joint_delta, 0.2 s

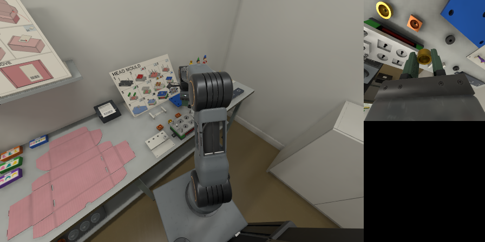R joints 18 25 91 0 64 -74, 519 -151 119, 0 0 -100, 83 -56 0, 30. Torso joints 367. Base. Head -27 49. Camera 9 131 612, 58 -30 -76, -45 -89 0

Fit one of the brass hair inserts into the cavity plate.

R496422587500491550470
